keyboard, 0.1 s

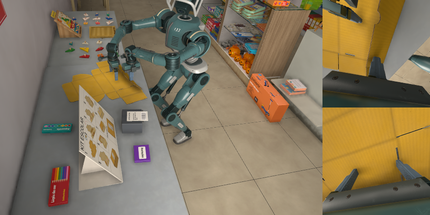R -279 957 1446, -1 100 0, -45 0 89, 109. L -144 920 1354, -1 100 1, 85 1 53, 0. Base. Camera 972, 4 65 76, 100 -7 0

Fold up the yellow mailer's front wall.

L> d8 r7 w5 k1 j1
